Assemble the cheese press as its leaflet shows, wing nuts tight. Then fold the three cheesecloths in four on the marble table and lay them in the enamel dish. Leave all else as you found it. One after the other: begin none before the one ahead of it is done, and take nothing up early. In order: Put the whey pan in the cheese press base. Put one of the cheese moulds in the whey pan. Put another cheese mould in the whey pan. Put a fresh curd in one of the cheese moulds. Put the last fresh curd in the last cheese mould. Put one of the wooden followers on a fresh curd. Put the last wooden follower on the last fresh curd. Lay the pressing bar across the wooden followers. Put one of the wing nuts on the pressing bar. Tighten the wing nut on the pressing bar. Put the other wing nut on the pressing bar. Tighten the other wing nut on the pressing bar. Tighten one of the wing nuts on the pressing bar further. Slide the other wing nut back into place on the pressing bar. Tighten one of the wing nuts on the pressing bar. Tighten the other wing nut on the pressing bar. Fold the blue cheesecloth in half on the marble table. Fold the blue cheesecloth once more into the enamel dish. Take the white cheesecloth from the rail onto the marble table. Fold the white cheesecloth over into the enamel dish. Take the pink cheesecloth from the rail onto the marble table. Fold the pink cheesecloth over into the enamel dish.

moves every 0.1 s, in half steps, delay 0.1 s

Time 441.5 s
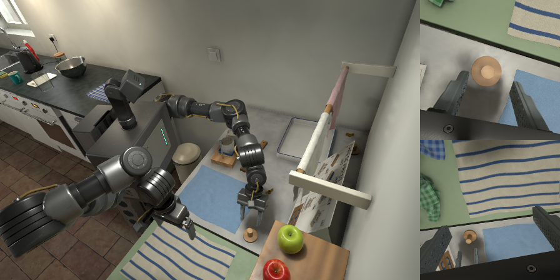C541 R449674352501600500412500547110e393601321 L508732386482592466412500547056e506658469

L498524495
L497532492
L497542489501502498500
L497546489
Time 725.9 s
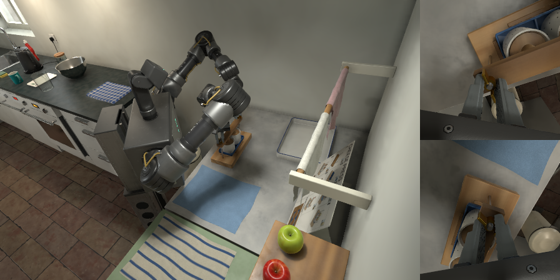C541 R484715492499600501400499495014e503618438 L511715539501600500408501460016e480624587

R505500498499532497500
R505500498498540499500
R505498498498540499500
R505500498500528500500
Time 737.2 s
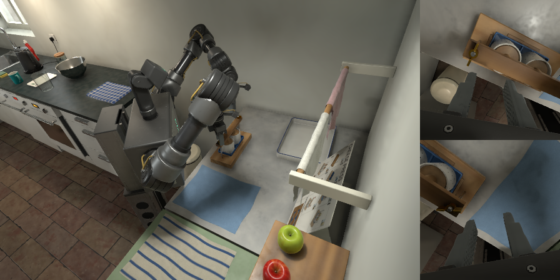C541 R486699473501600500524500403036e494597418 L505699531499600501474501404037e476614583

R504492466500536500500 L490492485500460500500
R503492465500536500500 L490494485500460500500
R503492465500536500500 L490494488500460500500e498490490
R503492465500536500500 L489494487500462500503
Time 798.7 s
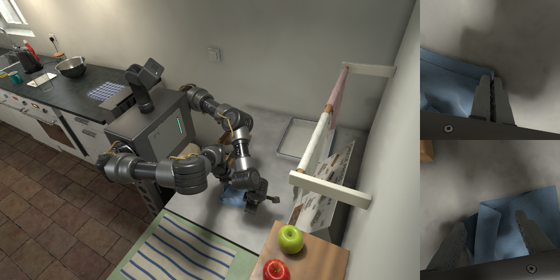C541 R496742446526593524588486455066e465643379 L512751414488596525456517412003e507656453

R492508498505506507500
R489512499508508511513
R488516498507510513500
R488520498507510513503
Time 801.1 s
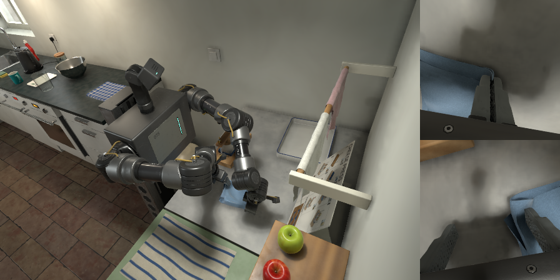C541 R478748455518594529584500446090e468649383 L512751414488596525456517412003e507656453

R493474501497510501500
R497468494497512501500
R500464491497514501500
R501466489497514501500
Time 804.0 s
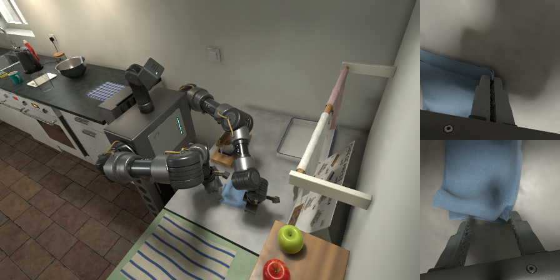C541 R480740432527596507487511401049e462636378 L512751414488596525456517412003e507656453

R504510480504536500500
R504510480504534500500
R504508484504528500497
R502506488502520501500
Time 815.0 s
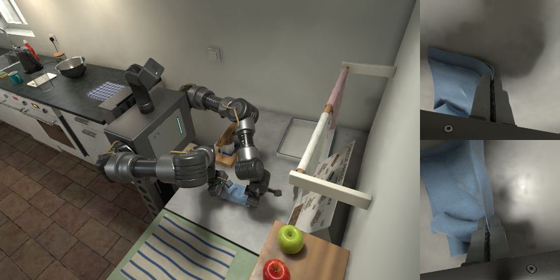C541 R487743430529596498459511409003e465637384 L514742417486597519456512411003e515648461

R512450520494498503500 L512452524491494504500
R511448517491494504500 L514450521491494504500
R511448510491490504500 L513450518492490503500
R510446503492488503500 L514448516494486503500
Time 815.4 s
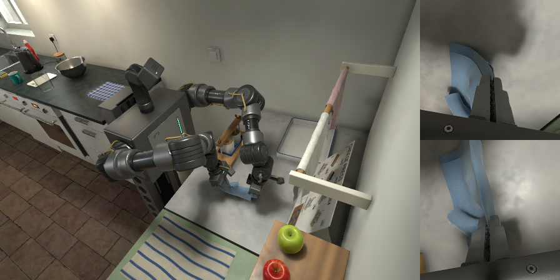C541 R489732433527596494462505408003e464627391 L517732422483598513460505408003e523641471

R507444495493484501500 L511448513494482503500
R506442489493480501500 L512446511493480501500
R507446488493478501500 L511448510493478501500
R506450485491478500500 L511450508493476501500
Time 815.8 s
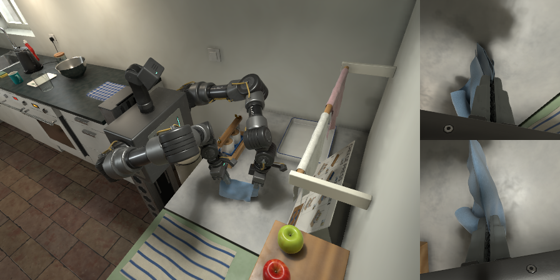C541 R491721432527596493474500403003e459619389 L519722424481598505473500404003e527635481

R507458483491476500500 L510458507493476501500
R507468479493476501500 L508466506494476499500
R509478475494476499500e476482481 L507474504494474499500
R510484473494476499500 L505480498494472499500
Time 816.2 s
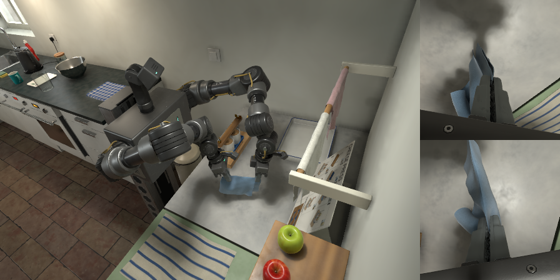C541 R492714428529595492490495401003e454613386 L521714425481598497490495401003e531633489

R509486475494474499500 L504486500494472499500
R510486473494474499500 L504486500494472499500
R508488472495474497500 L504488500494472499500e511496526
R508488472495474497500 L504488500494472499500
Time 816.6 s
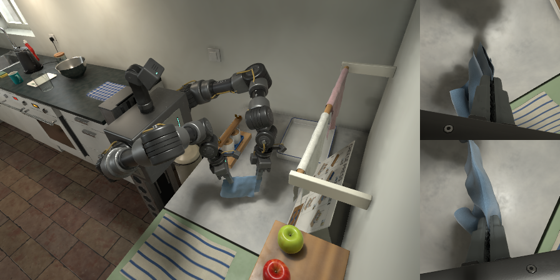C541 R494712422531595493508490401003e450612381 L522712425483598489510491401003e534633494

R507486474495474497500 L504486500495472497500
R509486475495474497500 L504486500495472497500
R510486473495474497500 L506486501495472497500
R510488473495476497500 L506488501495472497500
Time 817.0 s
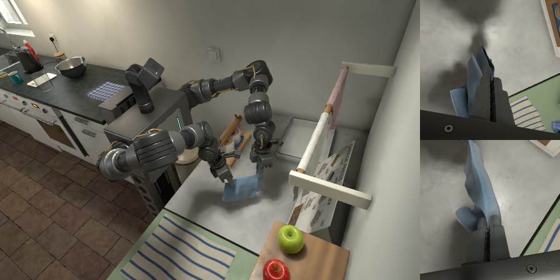C541 R496709417534594496526487404003e446612375 L523709425488598482528486405003e535633499

R509490475496478498500 L506488501495476497500
R506490480497480496500 L504490500496478498500
R503492486497484496500 L504492502496484498500
R502496492498490499500 L502496501498490499500
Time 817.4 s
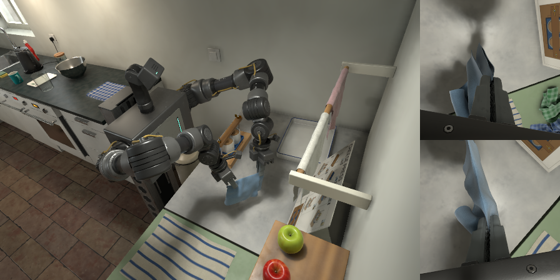C541 R497707413536593498537484409003e443612370 L524707425492597478541484410003e536632501

R502498496
L502500501501498498500
hold
hold
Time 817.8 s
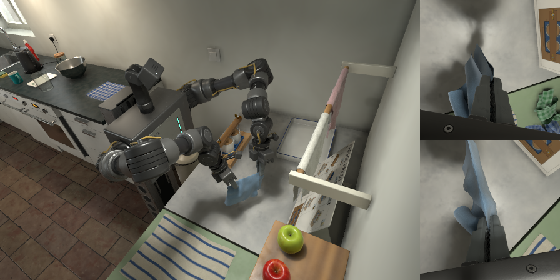C541 R498707413536593499540484410003e442612369 L525707425493597478544483412003e536632502

hold
hold
hold
hold
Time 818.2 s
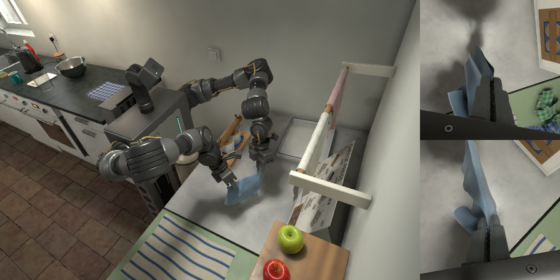C541 R498707413536593499540484410003e442612369 L525707426493597478544483412003e536632502

hold
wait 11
B500500506
B500500517
B500500531
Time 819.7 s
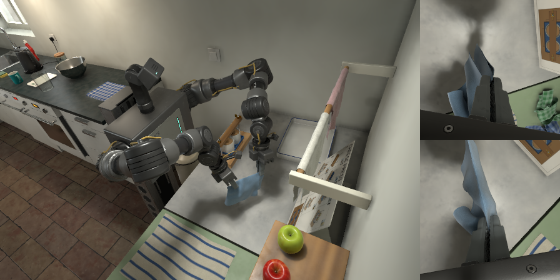C541 R498707413536593499540484410003e442612369 L525707426493597478544483412003e536632502

L502498505 B500500544
R502500505 B500500555
B500500565
L501500503 B500500572
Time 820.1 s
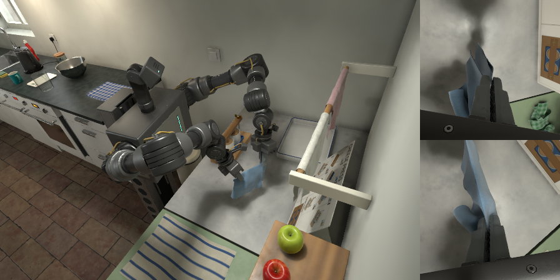C541 R505707424536593503550484415003e455613374 L531707440496597477554483418003e533632518

L499500502500498500500 B500500578
R499498502500498500500 B500500581
B500500581
B500500579
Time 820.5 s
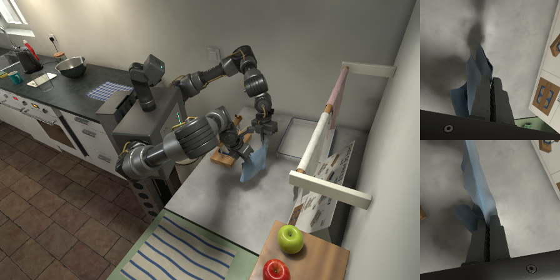C541 R517707451534593512570484430003e483613393 L538707473502597477573483434003e520632552

B500500576
B500500567
B500500559
R499500497 B500500548
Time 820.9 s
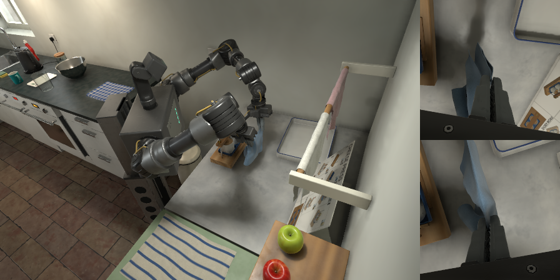C541 R521707476531593519583484446003e500613411 L537707502506597478585483450003e504632574

B500500537
L502500496 B500500523
R500500496 B501500511
L500500496 B510500502
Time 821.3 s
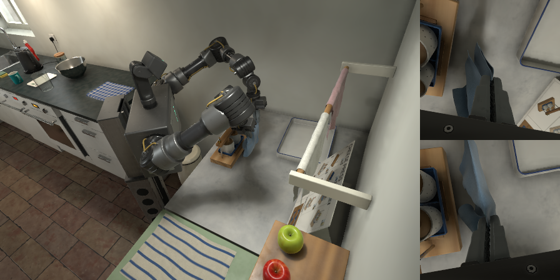C541 R522707487529593521587484454003e505613418 L535707514509597478589483458003e497632581

R500500496 B525500499
R505502498500500500500 B541500499
B550500500
B551500500
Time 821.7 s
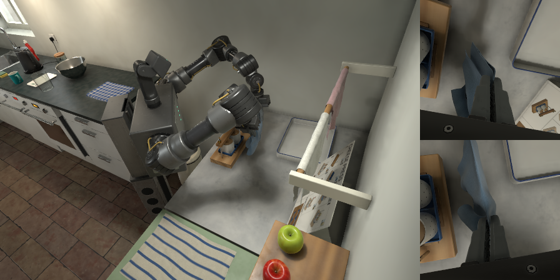C541 R532706488530593522587483454003e519613419 L545706515509597479589482458003e511632582

R500500500 B543500500
B529500500
hold
hold
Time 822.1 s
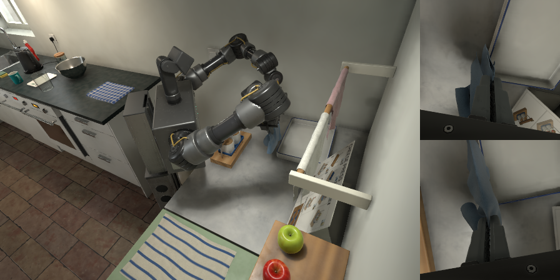C541 R549707490528593522588484454003e531613421 L562707517508597478589484458003e523632583

hold
hold
hold
hold
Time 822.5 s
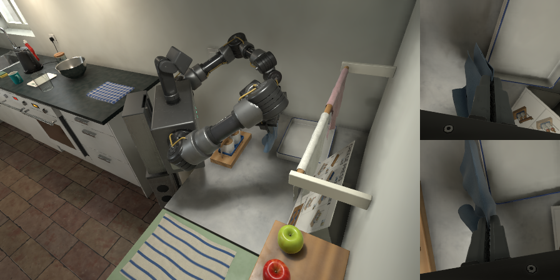C541 R548707490529593522587483454003e532612421 L561706517509597479589483458003e524632584

hold
hold
hold
hold
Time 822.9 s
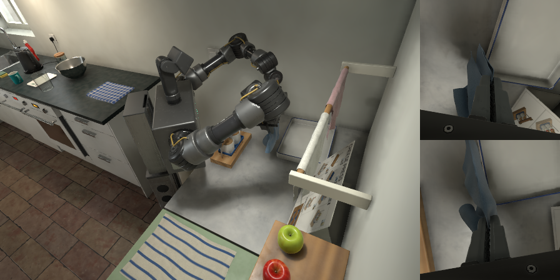C541 R548707490529593522587483454003e532613421 L561707517509597478589483458003e524632584

hold
hold
hold
hold
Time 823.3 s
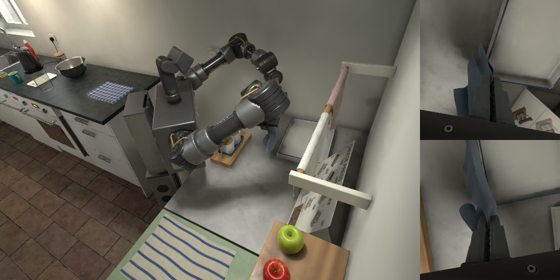C541 R548707490529593522587483454003e532613421 L562707517509597478589483458003e524632584

hold
hold
R500500500
hold
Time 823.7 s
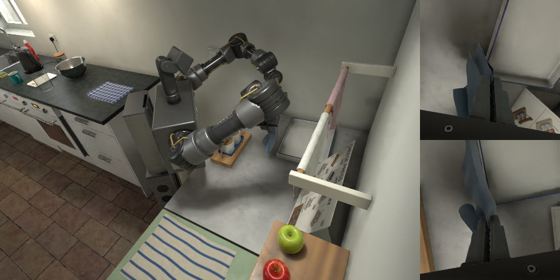C541 R548707490529593522587483454003e532613421 L561707517509597478589483458003e524632584

hold
hold
hold
R506500501 L508500502
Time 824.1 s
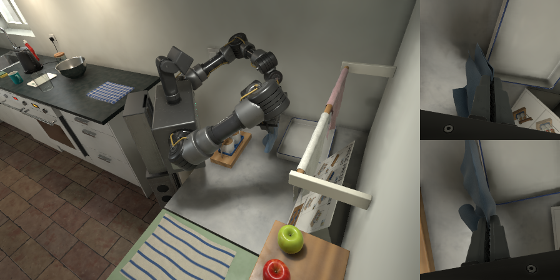C541 R548707490529593522587483454003e532613421 L561707517509597479589483458003e524632584

R517500502499500497500 L517500502499500497500
R534500504497500494500 L534502504498500495500
R551500506496502491500 L551502506497498489500
R563502509497502489500 L563502509495498488500
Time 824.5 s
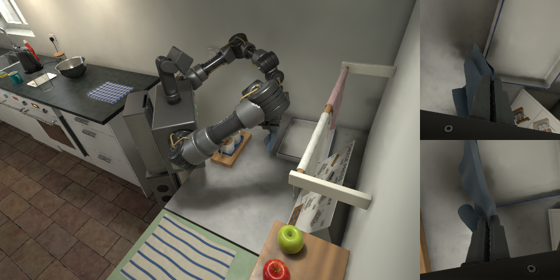C541 R553707490531593520587480454003e532614423 L566707517511597478589481458003e524633583

R571502510498502487500 L571500510496498486500
R576502511496502486500 L576500511496500486500
R577500509496502486500e506510528 L577502509496500486500
R573502507495502484500 L574504505494500486500
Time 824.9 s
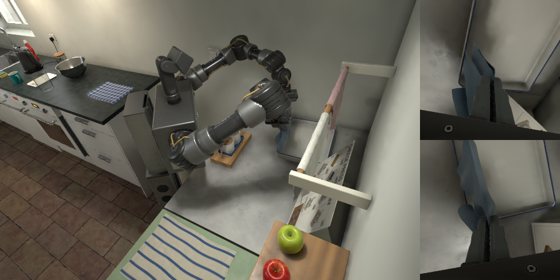C541 R567707492539590517584473454003e534617427 L580707519519595475587472460003e526636581

R571504503495502484500 L571506503495498484500
R566508499497502485500 L568508500495498484500
R566510494496502486500 L566510494494498486500
R564512491496502486500 L564512491494498486500
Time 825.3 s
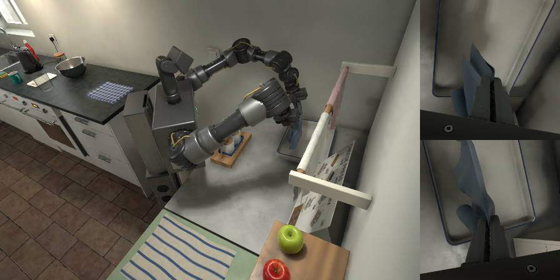C541 R580708493547587514581464453003e536619430 L593708520527592472584463461003e527639579

R562514490494502486500 L562512490494498486500
R562512490495502484500 L562514490494498486500
R562512490495502484500 L562512490494498486500
R557514490496504486500 L559514491496498486500
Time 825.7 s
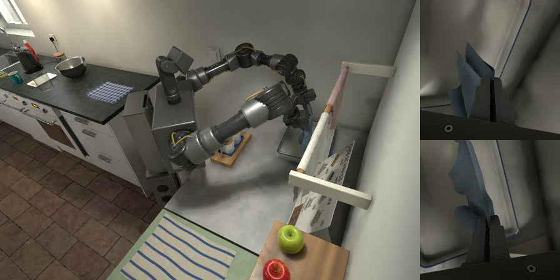C541 R594711491556582510576454454003e538625433 L607711518536588468581453464003e531645573

R555516490496502486500 L555516490496498486500
R545520492497502489500e516538504 L545522492495498488500
R536524492497502492500 L535524494496498491500
R524528492498502495500 L526528493497500492500
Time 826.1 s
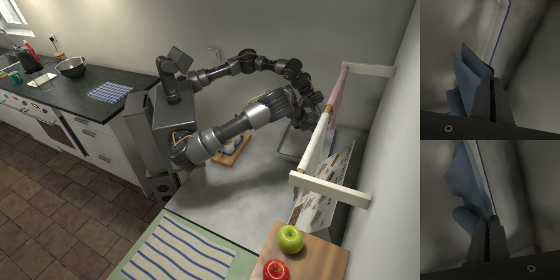C541 R604715489562578507571447454003e541632435 L617715516543583466577446466003e532651568

R514530494498500495500 L517528493498500495500
R504530497 L506530497
R497530501499500497500 L498528499
R491528504 L490530506e499510515
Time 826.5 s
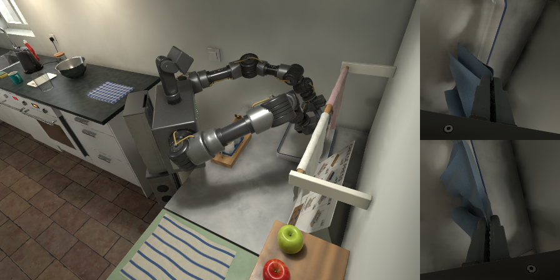C541 R607720488564576506570445454003e542635435 L621720515545582465576444467003e533655567

R485528508500500500500 L484530509
R478528511 L478528511
R476528512501500503500 L477528510501500503500
R474528511502500505500 L476526512503500504500
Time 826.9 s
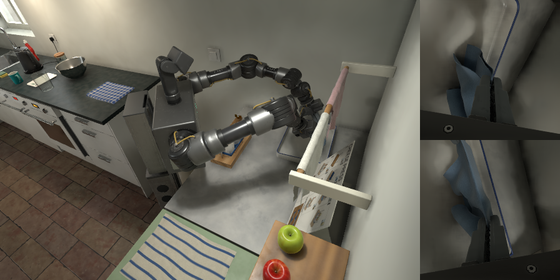C541 R604727489564576506570445454003e543639437 L617727516546582465576444467003e533657572

R474528511503498506500 L474526511503500506500
R471528512503498506500 L473528513503500506500
R470526514503498506500 L470528514503502508500
R469526515503498508500 L469528515504502509500
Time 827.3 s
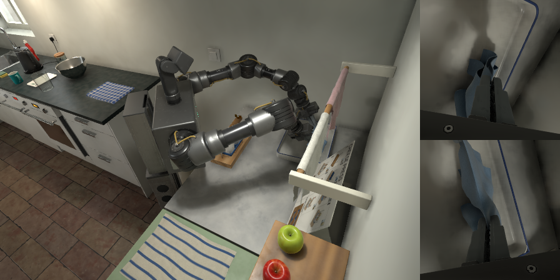C541 R599733492561579508572449454003e544642438 L612733519542584467578447465003e532659575

R470526514504498509500 L471526516504500509500
R470526514504498509500 L470526514504500509500
R473526513504500509500 L471526512504500509500
R470526514503498508500 L472526515505500507500
